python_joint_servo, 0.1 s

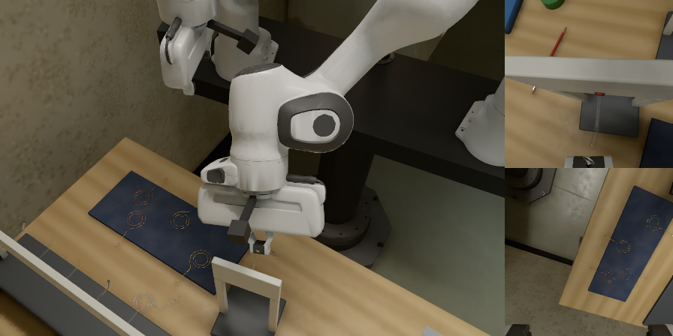R joints -5 -20 20 133 10 64 87, 494 -216 331, 3 5 -100, 97 23 4, 80. L joints 46 31 -13 96 -38 42 -111, 686 -7 187, 51 26 -82, 18 -97 -19, 1. Camera 1012 137 851, -55 -27 -79, -43 90 -1
right.servo_j([-0.081, -0.351, 0.355, 2.325, 0.176, 1.111, 1.520])
right.gripper.move(0.080)
left.servo_j([0.797, 0.548, -0.221, 1.683, -0.655, 0.730, -1.939])
left.gripper.move(0.001)

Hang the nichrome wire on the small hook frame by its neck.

left.servo_j([0.785, 0.581, -0.195, 1.609, -0.610, 0.847, -2.029])
left.gripper.move(0.005)
